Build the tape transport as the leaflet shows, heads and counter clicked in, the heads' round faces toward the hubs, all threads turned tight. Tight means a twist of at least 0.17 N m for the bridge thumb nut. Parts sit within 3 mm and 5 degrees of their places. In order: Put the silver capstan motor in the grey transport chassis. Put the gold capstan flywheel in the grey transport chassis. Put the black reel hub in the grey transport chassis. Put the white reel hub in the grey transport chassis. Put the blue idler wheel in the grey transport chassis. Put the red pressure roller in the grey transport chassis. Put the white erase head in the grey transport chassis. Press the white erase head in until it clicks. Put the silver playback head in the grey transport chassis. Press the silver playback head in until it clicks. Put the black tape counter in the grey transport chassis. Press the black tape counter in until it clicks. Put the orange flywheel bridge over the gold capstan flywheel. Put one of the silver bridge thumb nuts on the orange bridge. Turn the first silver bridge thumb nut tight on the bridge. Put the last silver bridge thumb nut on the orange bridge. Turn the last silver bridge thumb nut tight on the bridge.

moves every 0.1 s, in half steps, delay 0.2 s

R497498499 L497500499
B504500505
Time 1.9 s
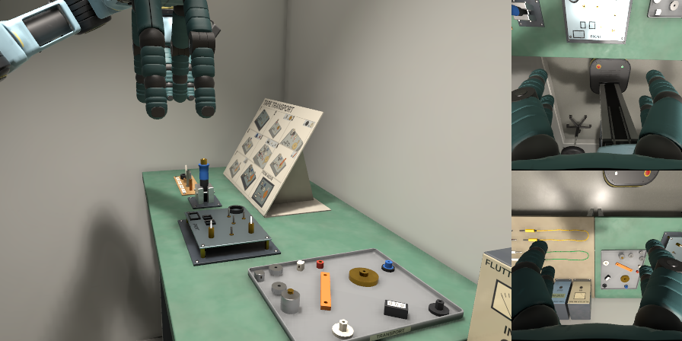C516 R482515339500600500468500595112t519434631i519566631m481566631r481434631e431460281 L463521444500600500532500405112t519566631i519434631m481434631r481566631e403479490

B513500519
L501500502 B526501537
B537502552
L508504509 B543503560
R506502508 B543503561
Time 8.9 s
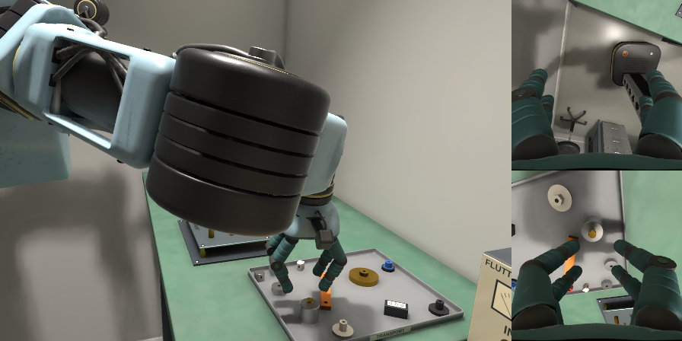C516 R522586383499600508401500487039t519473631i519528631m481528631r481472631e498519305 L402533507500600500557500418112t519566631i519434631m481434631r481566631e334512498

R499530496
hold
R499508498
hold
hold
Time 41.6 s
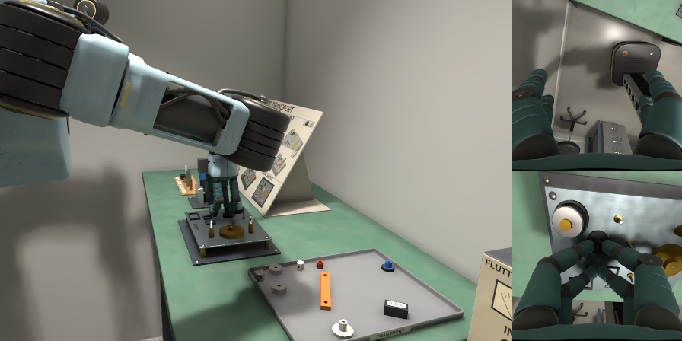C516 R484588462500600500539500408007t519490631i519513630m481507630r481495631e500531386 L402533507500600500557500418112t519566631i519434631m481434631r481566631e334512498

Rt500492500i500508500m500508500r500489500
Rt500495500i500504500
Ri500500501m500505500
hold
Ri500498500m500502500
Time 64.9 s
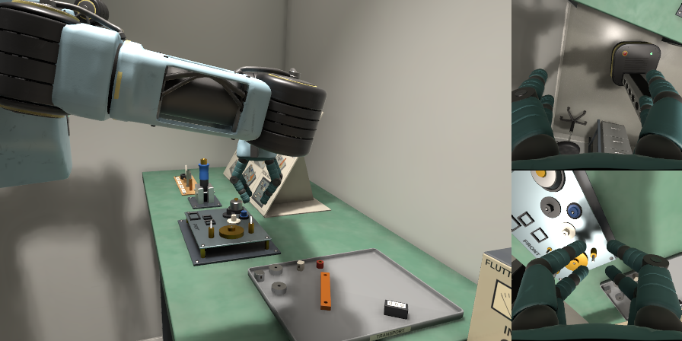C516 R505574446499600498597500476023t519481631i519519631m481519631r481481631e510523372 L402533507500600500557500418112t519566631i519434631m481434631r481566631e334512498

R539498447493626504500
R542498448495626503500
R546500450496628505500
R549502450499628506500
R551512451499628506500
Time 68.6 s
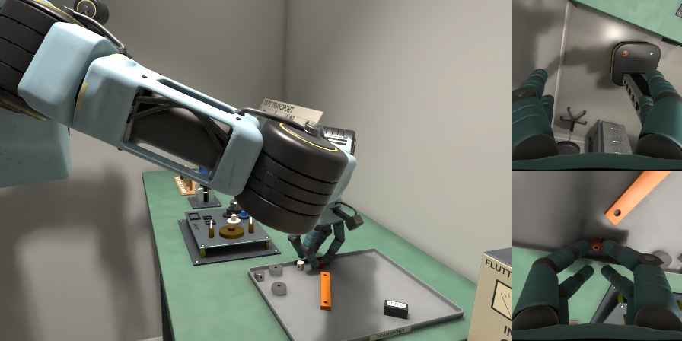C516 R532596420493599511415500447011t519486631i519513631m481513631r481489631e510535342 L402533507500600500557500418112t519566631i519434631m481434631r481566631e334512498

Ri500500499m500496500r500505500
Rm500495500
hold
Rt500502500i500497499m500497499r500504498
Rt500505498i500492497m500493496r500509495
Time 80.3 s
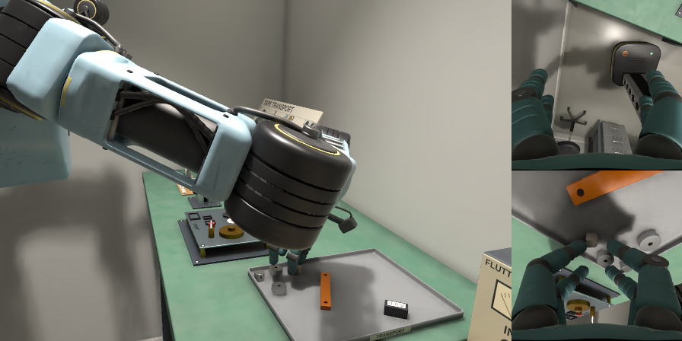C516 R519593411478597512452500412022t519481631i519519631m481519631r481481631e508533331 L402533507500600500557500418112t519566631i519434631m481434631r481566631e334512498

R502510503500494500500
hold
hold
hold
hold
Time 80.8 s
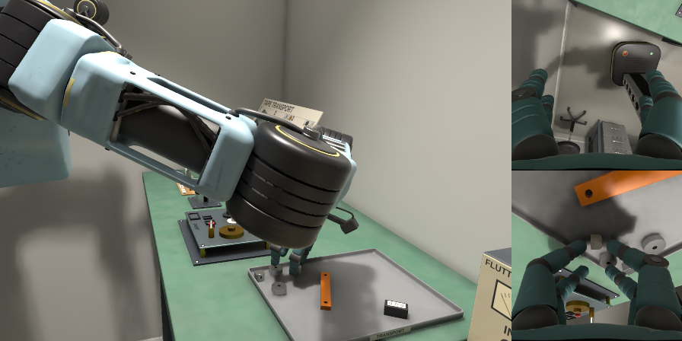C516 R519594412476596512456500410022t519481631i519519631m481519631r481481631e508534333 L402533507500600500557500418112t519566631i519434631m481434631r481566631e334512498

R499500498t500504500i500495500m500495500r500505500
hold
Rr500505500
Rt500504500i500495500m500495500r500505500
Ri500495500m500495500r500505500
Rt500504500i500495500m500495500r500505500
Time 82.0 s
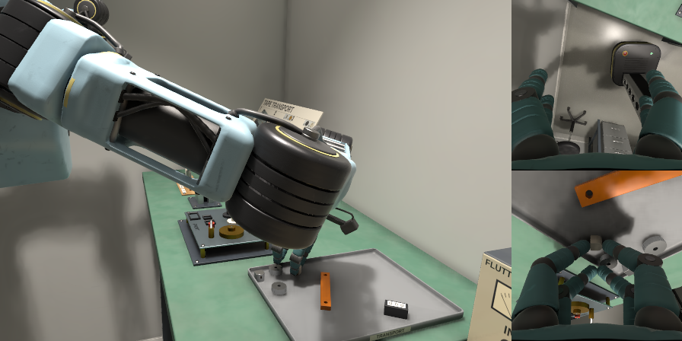C516 R519594412476596512456500410013t519485631i519514631m481507631r481493631e508534333 L402533507500600500557500418112t519566631i519434631m481434631r481566631e334512498

R499498498t500510496i500485494m500487493r500513493
R499488498
R499474498
R492448503500492500500t500509497
R483424511500480500500
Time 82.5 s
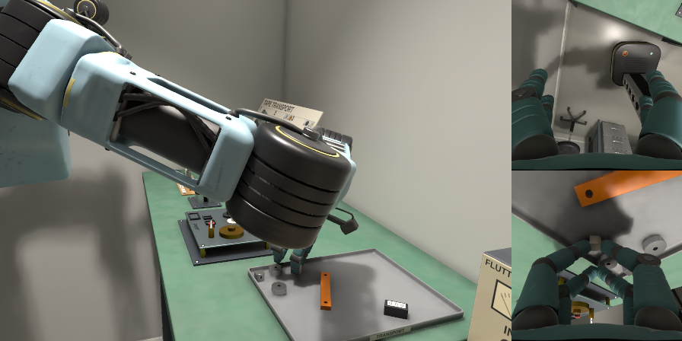C516 R519594412476596512456500410009t519486630i519511631m481506630r481495630e508534333 L402533507500600500557500418112t519566631i519434631m481434631r481566631e334512498

R470412523500458500500
R455414537500438500500
R439434553500414500500
R427456564500396500500
R420478571500382500500
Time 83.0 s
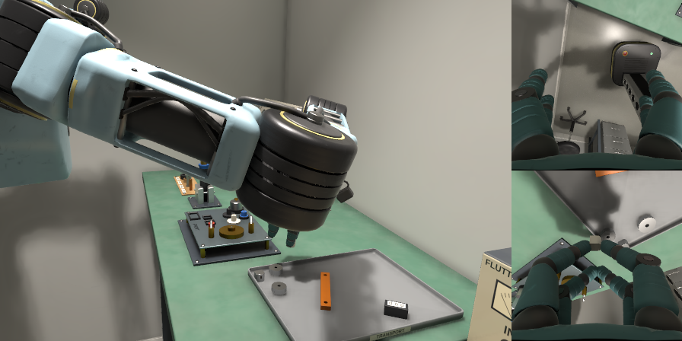C516 R515580415475597507474500404009t519487630i519512631m481506630r481495630e511530337 L402533507500600500557500418112t519566631i519434631m481434631r481566631e334512498

R418490575500376500500e501480627
R419496576500374500500e496462630
R422498577500374500500e486456630
R424500577500374500500e476446629
R427506581500374500500e462454627
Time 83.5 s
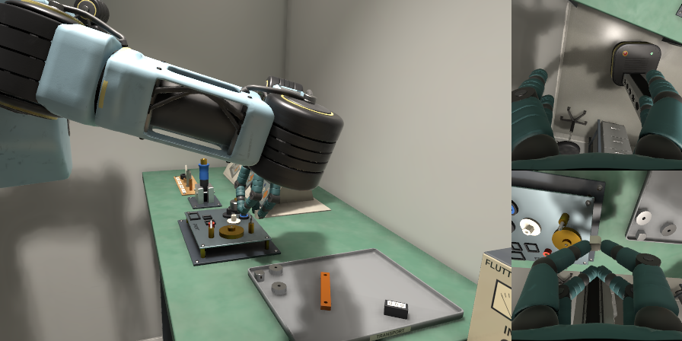C516 R500575429477597487551500414009t519487630i519512631m481506630r481495630e512527360 L402533507500600500557500418112t519566631i519434631m481434631r481566631e334512498

R428516582502374499500
R432528582503378501500
R439540575503392501500
R449546563503410501500
R462540547503434501500
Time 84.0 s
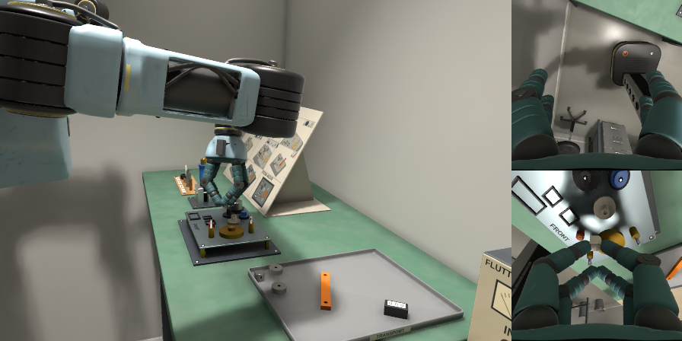C516 R486577446496596473599499484009t519487630i519512631m481506630r481495630e504520386 L402533507500600500557500418112t519566631i519434631m481434631r481566631e334512498

R475530531503454501500
R485516517503474501500
hold
R497502499
hold
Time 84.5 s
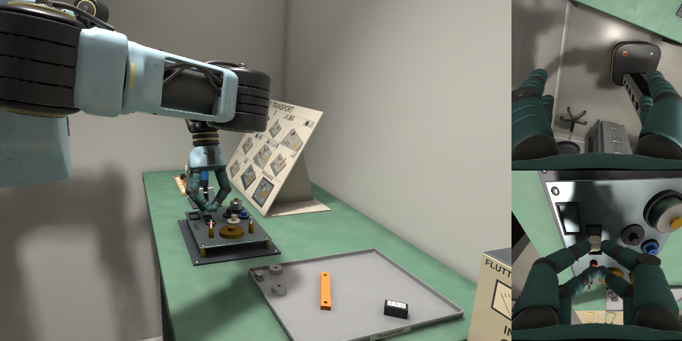C516 R478585456508596475595500531009t519487630i519512631m481506630r481495630e495521397 L402533507500600500557500418112t519566631i519434631m481434631r481566631e334512498

hold
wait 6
R501500497500502500500
R499502498500504500500
R499506498
R499508498
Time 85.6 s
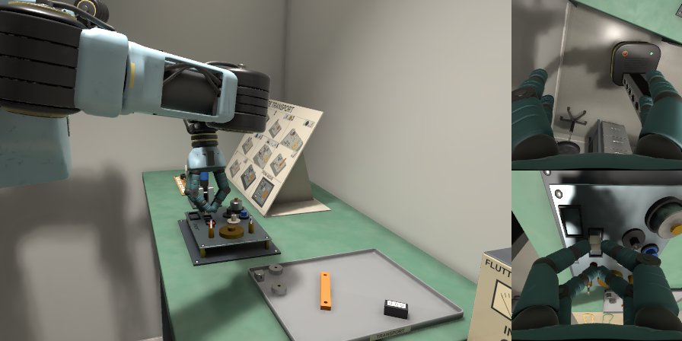C516 R478585456508597476595500532009t519487630i519512631m481506630r481495630e495521397 L402533507500600500557500418112t519566631i519434631m481434631r481566631e334512498

R501508497
R501508497
R499510496
R498510497
R498510497
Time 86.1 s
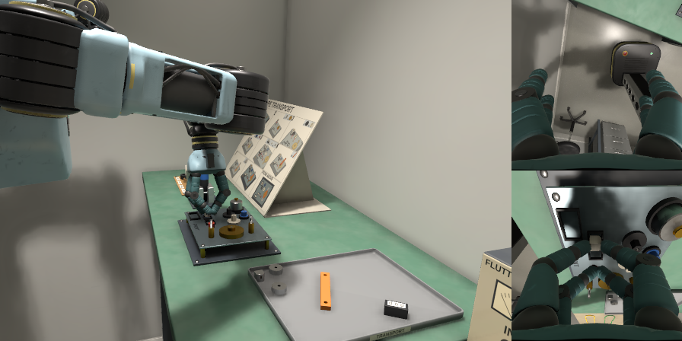C516 R478587456508597475595500530009t519487630i519512631m481506630r481495630e495522397 L402533507500600500557500418112t519566631i519434631m481434631r481566631e334512498

R501508497
R501506497
R501498497
hold
hold
hold
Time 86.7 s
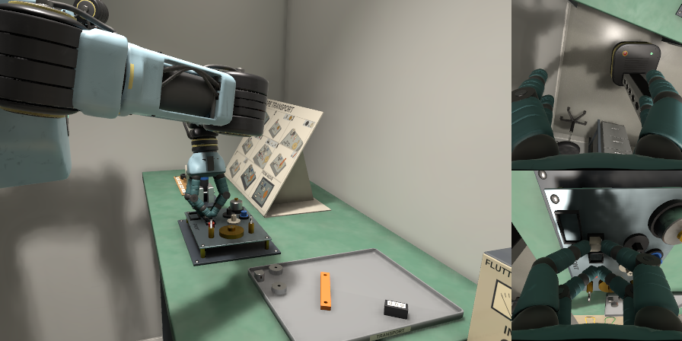C516 R478588456508597476595500530009t519487630i519511631m481506630r481495630e495523397 L402533507500600500557500418112t519566631i519434631m481434631r481566631e334512498

hold
hold
Rt500507497i500489495m500491495r500510495
Rt500503499i500496498m500496498r500504498
Rt500499500i500501500m500501500r500499500
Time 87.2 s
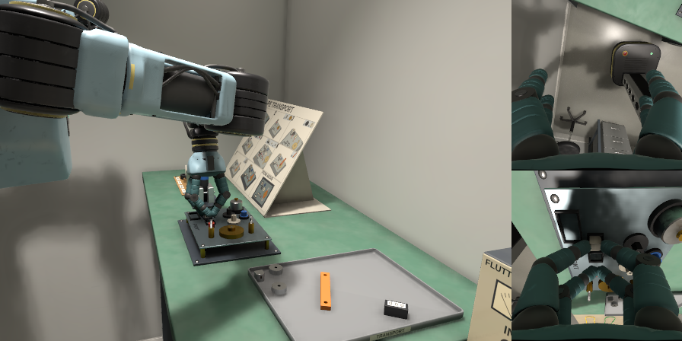C516 R478588456508597475595500530009t519487630i519511631m481506630r481495630e495522397 L402533507500600500557500418112t519566631i519434631m481434631r481566631e334512498

Rt500497500i500503500m500503500r500497500
Rt500495500i500504500m500505500r500495500
Ri500504500
Rm500504500r500496500
hold
Rm500505500r500494500
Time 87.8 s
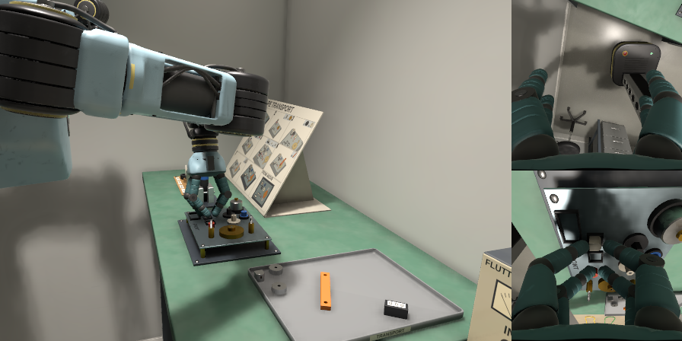C516 R478588456508597475595500530017t519483630i519516631m481510630r481490630e495522397 L402533507500600500557500418112t519566631i519434631m481434631r481566631e334512498

Rt500501501m500505501
R501498497r500495501
R501492497
R499488498i500501500m500502500
R498482497r500499500
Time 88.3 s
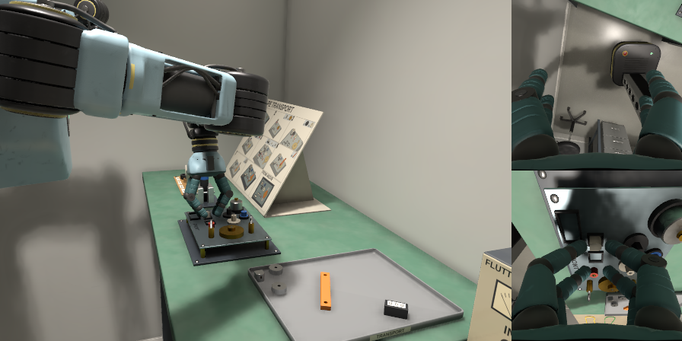C516 R478588456508597475595500530019t519482631i519517631m481516631r481484631e495523397 L402533507500600500557500418112t519566631i519434631m481434631r481566631e334512498

R498480497m500501500
R498482497
R499486498
R499490498
hold
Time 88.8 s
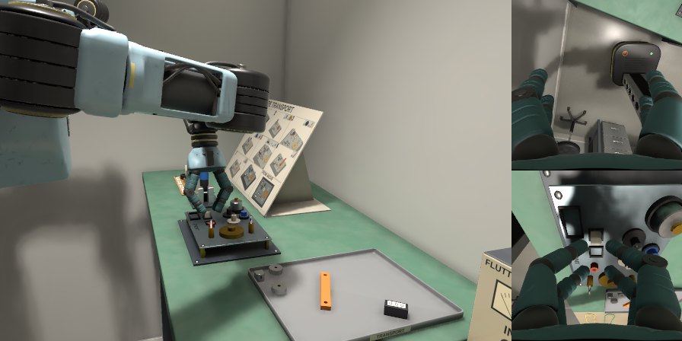C516 R478585456508597475595500531020t519482631i519518631m481518631r481482631e495521397 L402533507500600500557500418112t519566631i519434631m481434631r481566631e334512498

hold
hold
Rt500505500i500495500m500496500r500505500
hold
Rt500506500i500495500m500495500r500505500
Rt500506500i500495500m500495500r500505500
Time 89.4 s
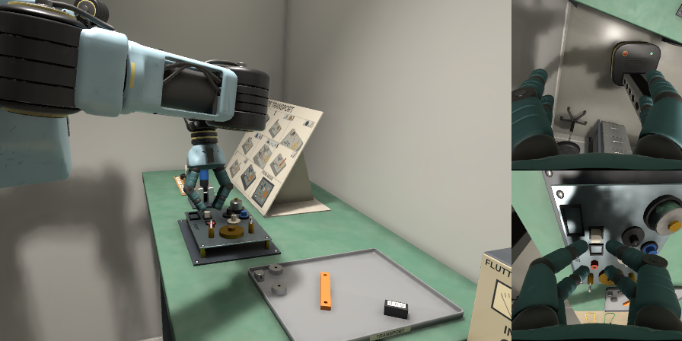C516 R478584457508597475595500530020t519482631i519518631m481518631r481482631e495521397 L402533507500600500557500418112t519566631i519434631m481434631r481566631e334512498

Rt500506500i500495500m500495500r500505500
Rt500506500i500495500m500495500r500505500
R499500498t500505500i500495500m500495500r500505500
R499506498i500495500m500495500r500505500
R499512498i500495500m500495500
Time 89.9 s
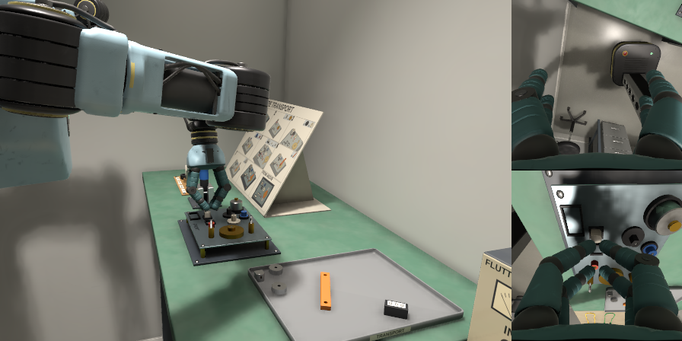C516 R478584457508597475595500530001t519493631i519510631m481510631r481491631e495521397 L402533507500600500557500418112t519566631i519434631m481434631r481566631e334512498

R501516497t500508496i500489495m500490495r500510495
R501518497t500505498i500494498m500495498r500505498
R502518496t500513493i500482490m500483490r500518490
Rt500524485i500467476m500468477r500532477
R505518497t500530479i500458464m500460466r500540465
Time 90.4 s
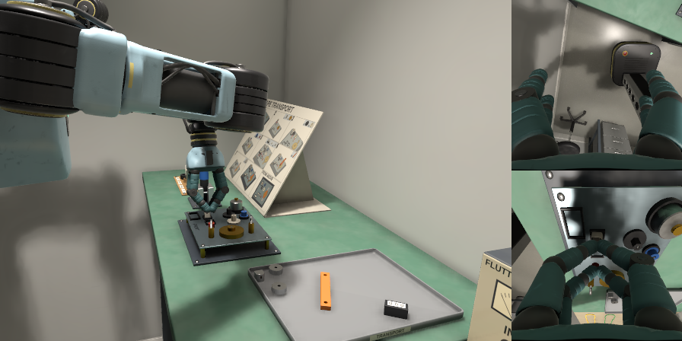C516 R477585457508597476595500531000t518495631i519507632m481506631r481494631e495521397 L401533507500600500557500418112t519566631i519434631m481434631r481566631e334512498

R502518496m500461467r500539466
R502518496t501527481i500459465
R502520496
hold
hold
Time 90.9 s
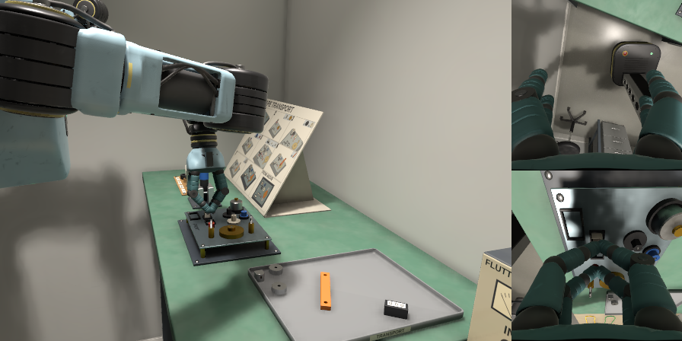C516 R477586457508597477595500531000t518498629i519507631m481505630r481496630e495522397 L402533507500600500557500418112t519566631i519434631m481434631r481566631e334512499

R502522496
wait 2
R502500499497500499500t501524484i500461469m500464471r500536470
R502496496t501510493i500476484m500479486r500521485
R507488488496508501500t501492501i500500497m500502498r500498498
R509474474494518499500t500484502i500511500m500513501r500487501
R519454449494536499500
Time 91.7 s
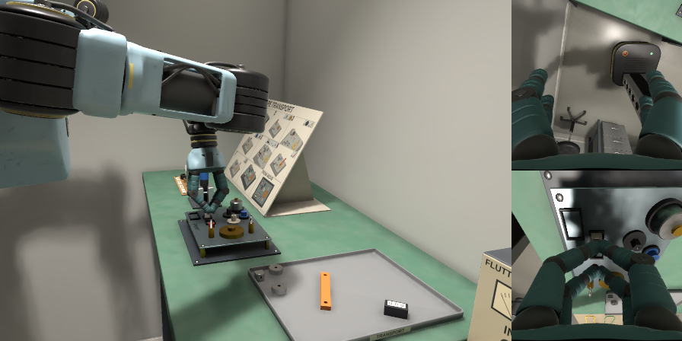C516 R478585457508597476595500531000t518497629i519507631m481505630r481495630e495521397 L402533507500600500557500418112t519566631i519434631m481434631r481566631e334512499

R529442425496554498500e553468443
R545448398493578497500e567466414
R554462377490596499500e573476383
R563480361489610502500
R566498354488616503500r500499500
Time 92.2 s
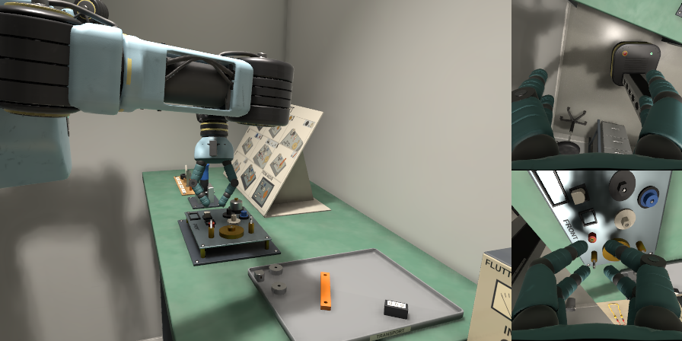C516 R483577444500596472600499497019t518482631i519517631m481517631r481483631e503517388 L402533507500600500557500418112t519566631i519434631m481434631r481566631e334512498

R568518353489618505500
R567536356489616505500
R560548371490604507500
R552552391492588506500
R539544421495564503500
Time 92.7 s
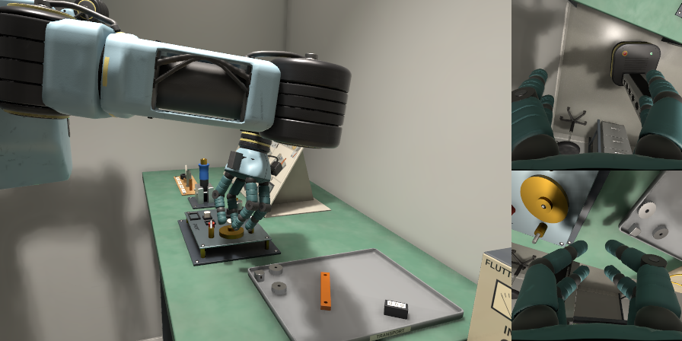C516 R496579416476594476568499427020t518482631i519518631m481518631r481482631e515518357 L402533507500600500557500418112t519566631i519434631m481434631r481566631e334512498

R526532446497544502500
R515518468
hold
hold
hold
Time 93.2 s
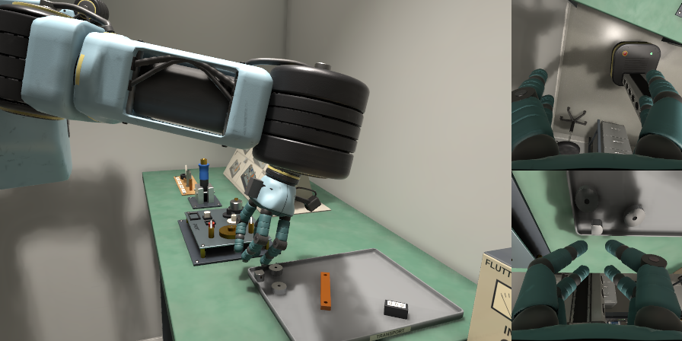C516 R502586403465593485536499407020t518482631i519518631m481518631r481482631e513521337 L402533507500600500557500418112t519566631i519434631m481434631r481566631e334512498

R499500498500500500500
hold
hold
hold
R497500499
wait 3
R500500500503504501500
R502502499503506501500
R501510497503508501500
R499518498
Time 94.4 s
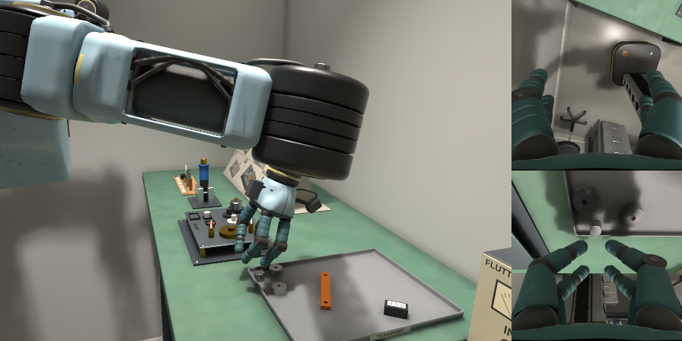C516 R502586403465593486535499406020t518482631i519518631m481518631r481482631e513521336 L402533507500600500557500418112t519566631i519434631m481434631r481566631e334512498

R499528498
R499534498
R499532498
R499526498
hold
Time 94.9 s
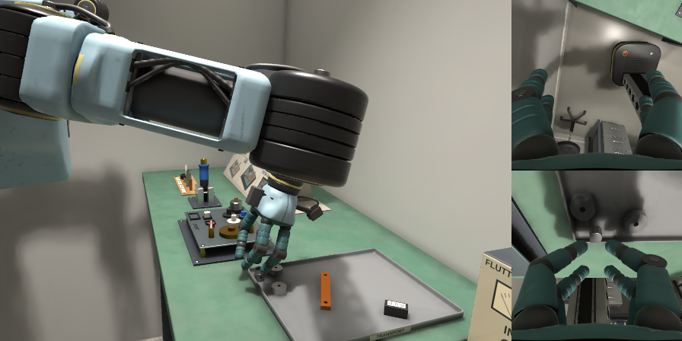C516 R503590403464593488532500405020t518482631i519518631m481518631r481482631e513522336 L402533507500600500557500418112t519566631i519434631m481434631r481566631e334512498

hold
R499502498
hold
hold
Rt500505500i500495500m500495500r500505500
hold
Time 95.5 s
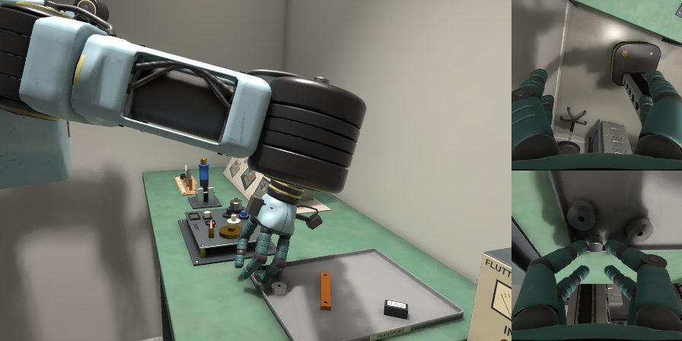C516 R502594403464593488532500405020t518482631i519518631m481518631r481482631e513524336 L402533507500600500557500418112t519566631i519434631m481434631r481566631e334512498

Rt500505500i500495500m500495500r500505500
Rt501500500i500499500m500495500r500505500
Rm500495500r500505500
Rm500495500r500505500
Rm500495500r500505500
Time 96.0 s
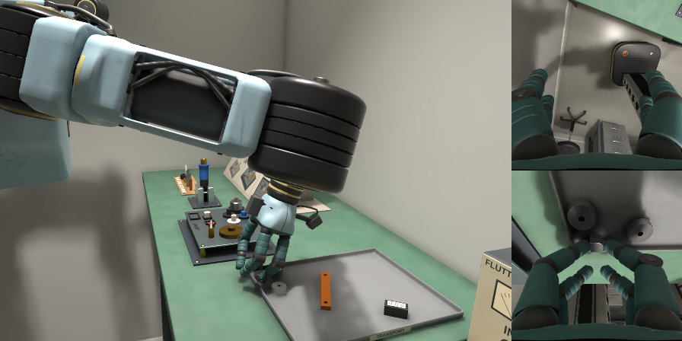C516 R502594403464593488532500405014t519485631i519515632m481512631r481488631e513524336 L402533507500600500557500418112t519566631i519434631m481434631r481566631e334512498

Rm500495500r500505500
Rt499504499i500493498m500496498r500504498
Rt499508497i500488495m500491495r500509495
R499498498t500511496i500484493m500487493r500513493
R499488498t500510496
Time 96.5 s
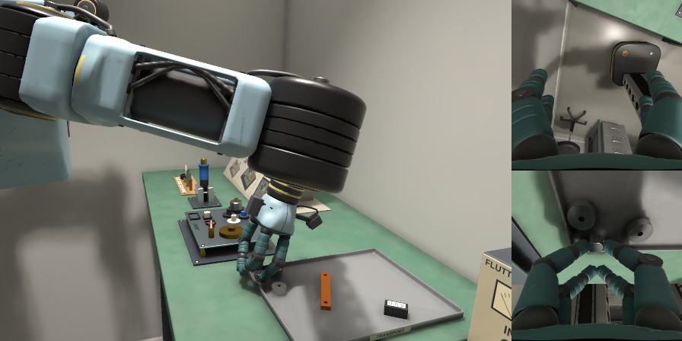C516 R502594403464593488532500405012t519485631i519514631m481507631r481493631e513524336 L402533507500600500557500418112t519566631i519434631m481434631r481566631e334512498

R499474498500498500500i500485494
R493448507500490500500
R487424521500478500500m500488494
R474412544500456500500e514468560
R463414566500434500500
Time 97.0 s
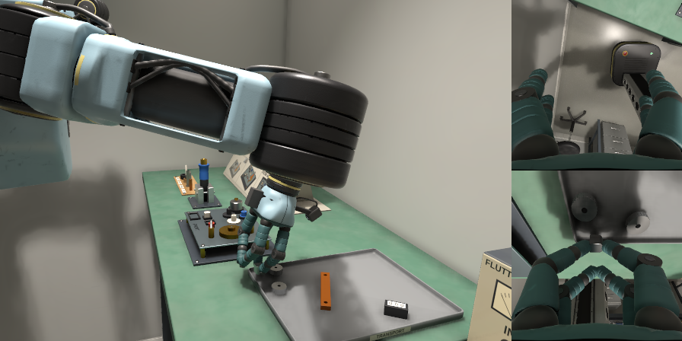C516 R502589404465593487535500406010t519486631i519513631m481506630r481494630e513522336 L402533507500600500557500418112t519566631i519434631m481434631r481566631e334512498

R449434592500408500500
R439458613500388500500
R430480629500374500500e469476694
R427496636500370500500e446470693
R430512632502374499500e427480679
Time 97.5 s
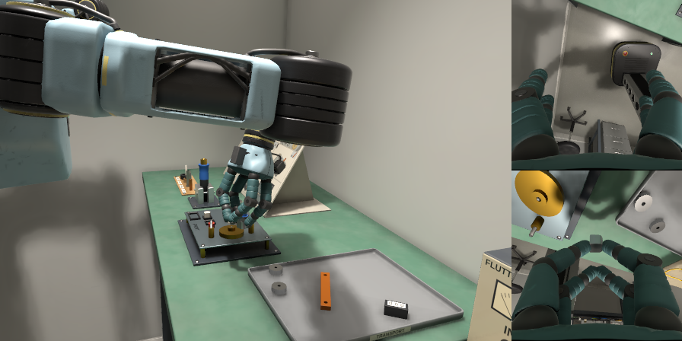C516 R494575420477593470579500439010t519486631i519513631m481506630r481494630e515517357 L402533507500600500557500418112t519566631i519434631m481434631r481566631e334512498

R437528622502386499500e417492652
R449540599503406501500
R462546576503428501500
R476540547503452501500
R488532525
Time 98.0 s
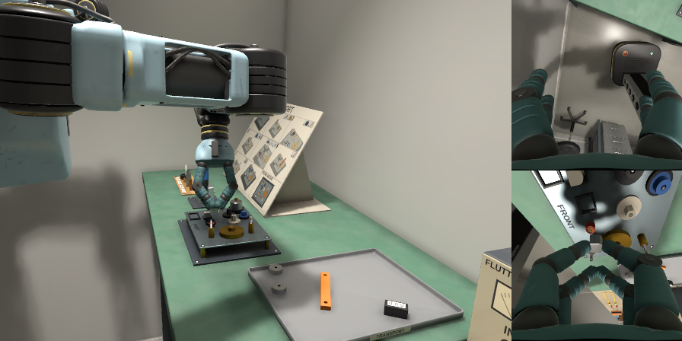C516 R482579445505592462599500514010t519486631i519513631m481506630r481494630e501514391 L402533507500600500557500418112t519566631i519434631m481434631r481566631e334512498

hold
R498510501502496499500
hold
hold
hold
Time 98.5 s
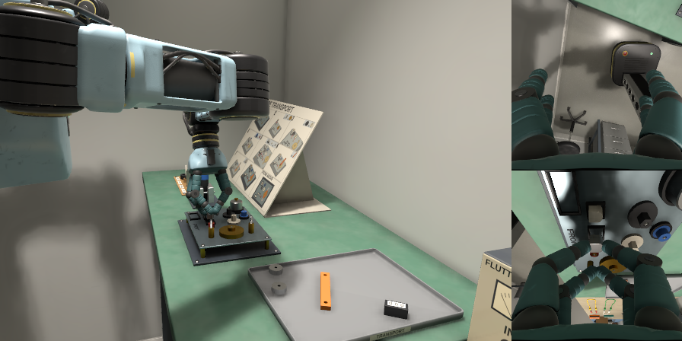C516 R480584450511593464595500530010t519486631i519513631m481506630r481494630e495517398 L402533507500600500557500418112t519566631i519434631m481434631r481566631e334512498

Ri499485494
R502500499501496502500i499485494
R502504499501492502500i499485494
R502506499i499485494
R499508498i499484494
R499508498i499484494
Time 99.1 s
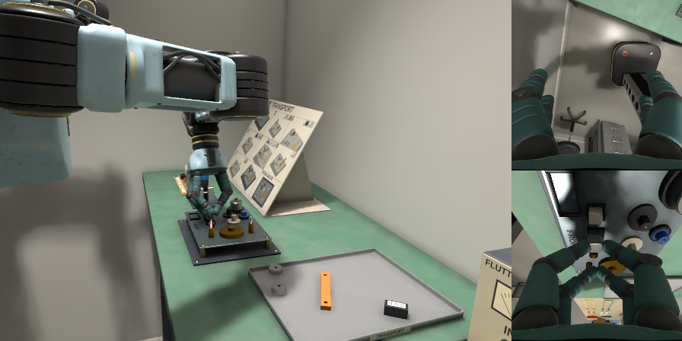C516 R480585450512593465595500532010t519486631i519513631m481506630r481494630e495517398 L402533507500600500557500418112t519566631i519434631m481434631r481566631e334512498

R498508497i498485494
R501508497i498485494
R501510497i498485493
R501510497i498485493
R499510498i498485494
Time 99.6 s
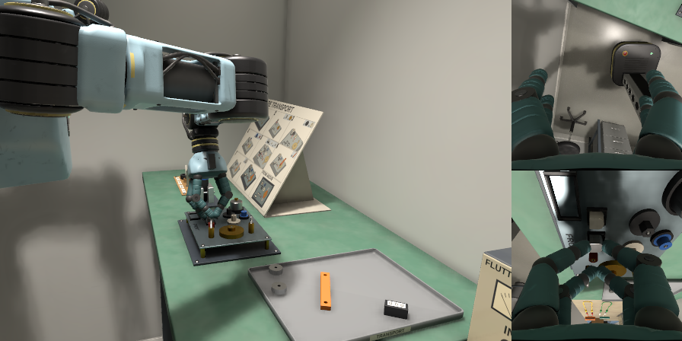C516 R480587450512593465594500533010t518486631i519513631m481506630r481494630e495518398 L402533507500600500557500418112t519566631i519434631m481434631r481566631e334512498

R499508498i498485494
R501500497i498485494
Ri498485494
Ri498485494
Ri498485494
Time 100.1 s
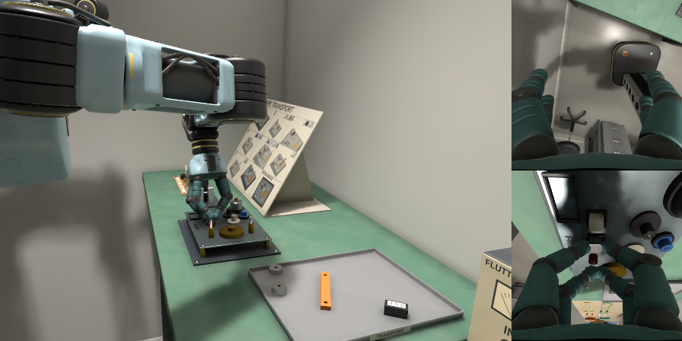C516 R480587450512593465594500533010t518486631i519513631m481506630r481494630e495518398 L402533507500600500557500418112t519566631i519434631m481434631r481566631e334512498

Ri498485494
Ri498485494
Rt501508497i498487495m500490495r500511495
Rt500503499i499495498m500496498r500505498
R498500497t500499500i500501500m500501500r500499500
Rt500497500i500503500m500503500r500497500
Rt500496500i500505500m500504500r500495500
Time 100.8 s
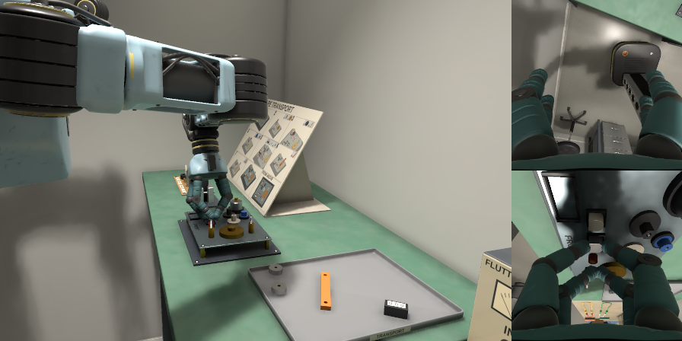C516 R480587450512593465594500533011t519486631i519513631m481506630r481494630e495518398 L402533507500600500557500418112t519566631i519434631m481434631r481566631e334512498

Rt500494500i500506500m500510500r500489500
R501498497t500497500i500504500m500510500
Rt500499500i500502500
R501498497t500501500r500496500
hold
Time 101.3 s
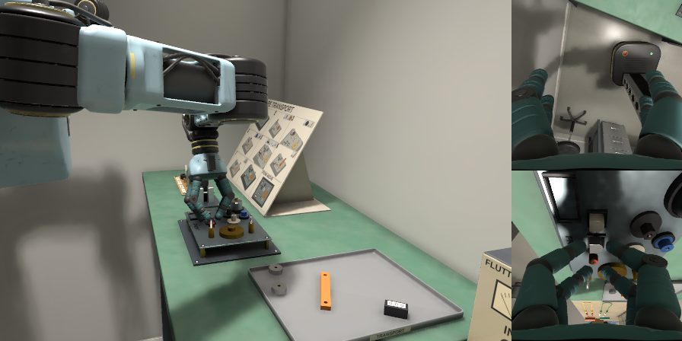C516 R480587450512593465594500533023t519480631i519519631m481514631r481485631e495518398 L402533507500600500557500418112t519566631i519434631m481434631r481566631e334512498

hold
R499494496
R499488496
R499482496m500501501
R499480496
R499480496
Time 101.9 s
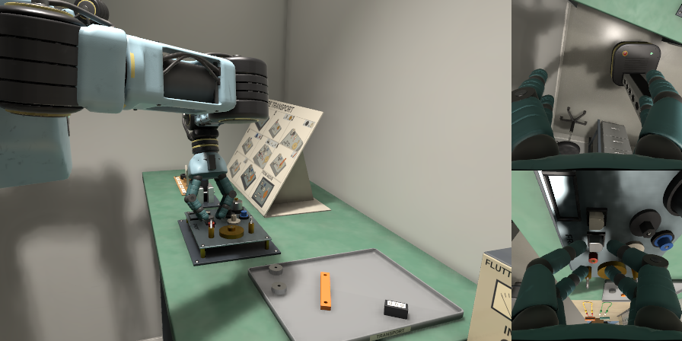C516 R480587450512593465594500533023t519481631i519519631m481518630r481481631e495518398 L402533507500600500557500418112t519566631i519434631m481434631r481566631e334512498

R499484496
hold
hold
hold
hold
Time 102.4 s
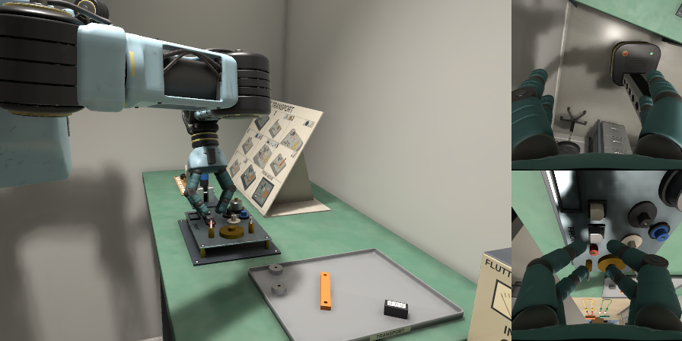C516 R480583450512593465594500533022t519481631i519519631m481519631r481481631e496516397 L402533507500600500557500418112t519566631i519434631m481434631r481566631e334512498

hold
hold
R499498496
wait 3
Rt500504500i500495500m500494500r500504500
hold
Rt500504500i500495500m500494500r500504500
Rt500504500i500494499m500494499r500504500
Rt500504500i500495500m500494500r500504500
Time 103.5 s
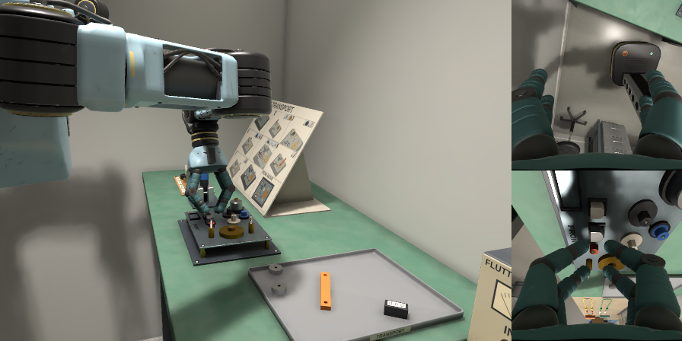C516 R480583449512593465594500533016t519484631i519516631m481515631r481484631e496516397 L402533507500600500557500418112t519566631i519434631m481434631r481566631e334512498

Rt500504500i500495500m500494500r500504500
Rt500504500i500496500m500495500r500504500
Rt500504500i500495500m500495500r500504500
R501500497t500504500i500495500r500504500
R501506497t500505500i500496500r500504500
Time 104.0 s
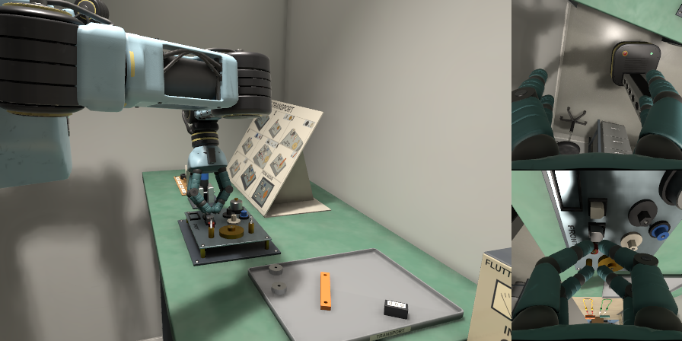C516 R480583449512593465594500533003t519490631i519509631m481507631r481489631e496516397 L402533507500600500557500418112t519566631i519434631m481434631r481566631e334512498

R501512497t500504500i500497500r500505500
R499520498t500502499i500497498m500496498r500503499
R499522498t500504498i500493497m500493497r500506498
R501524497t500512494i500481490m500481490r500518491
Rt500522487i500466478m500467477r500532478
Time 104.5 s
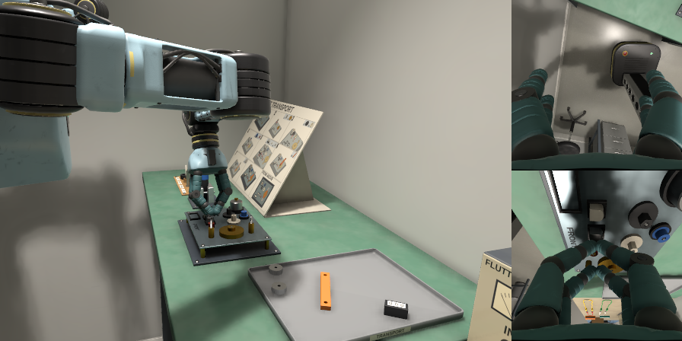C516 R480584449512593465594500533000t518493631i519507631m481506632r481492631e496516397 L402533507500600500557500418112t519566631i519434631m481434631r481566631e334512498

R499518498t500528480i500459465m500460464r500540465
Rt501527481i500460466r500540466
R496518498497498499500i500460467m500461465
Rr500539467
hold
